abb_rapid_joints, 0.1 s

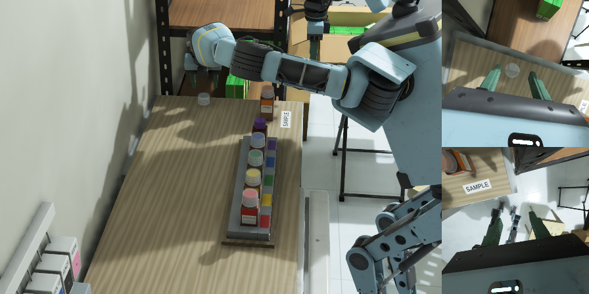R joints 139 15 -91 106 -69 89 -119, 398 -4 180, -1 0 -100, 50 -86 0, 56. L joints -45 147 62 71 120 -56 -27, 669 205 83, 22 -32 -92, -82 -57 0, 58. Torso joints 387. Base. Camera -514 1706 1102, 50 -67 -55, -80 -59 -1
T_ROB_R: MoveAbsJ [139.3,15.3,-90.9,106.5,-69.1,89.0,-119.4], vmax, fine, tool0;
T_ROB_R: g_MoveTo 56.2;
T_ROB_L: MoveAbsJ [-45.5,147.3,61.7,70.8,120.3,-56.2,-27.4], vmax, fine, tool0;
T_ROB_L: g_MoveTo 58.2;
Set_torso [386.6];
Set_base [0.0,0.0,0.0];

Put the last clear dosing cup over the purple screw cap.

T_ROB_R: MoveAbsJ [139.6,15.3,-90.6,106.5,-68.9,89.2,-119.3], vmax, fine, tool0;
T_ROB_L: MoveAbsJ [-45.8,147.0,62.8,71.1,118.1,-55.4,-24.2], vmax, fine, tool0;
Set_torso [384.4];
Set_base [-0.1,0.0,0.0];
